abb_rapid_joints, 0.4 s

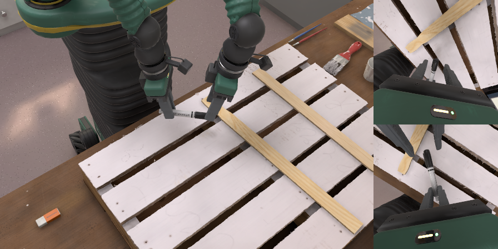R joints -1 35 19 123 -15 14 -22, 439 -44 191, 13 16 -98, 79 -61 0, 15. L joints -16 44 -4 90 17 52 55, 505 42 224, -13 -16 -98, 80 -61 0, 50. Torso joints 716. Camera 1024 -367 1004, -51 33 -79, 51 86 3
T_ROB_R: MoveAbsJ [-1.5,34.9,18.8,122.5,-14.8,14.5,-22.1], vmax, fine, tool0;
T_ROB_R: g_MoveTo 15.3;
T_ROB_L: MoveAbsJ [-16.0,44.4,-3.8,90.2,17.1,51.7,54.6], vmax, fine, tool0;
T_ROB_L: g_MoveTo 49.5;
Set_torso [716.2];

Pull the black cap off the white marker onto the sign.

T_ROB_R: MoveAbsJ [-1.5,34.8,18.8,122.6,-14.8,14.4,-22.1], vmax, fine, tool0;
T_ROB_R: g_MoveTo 0.0;
T_ROB_L: MoveAbsJ [-17.0,47.0,-2.8,91.8,17.8,47.2,54.3], vmax, fine, tool0;
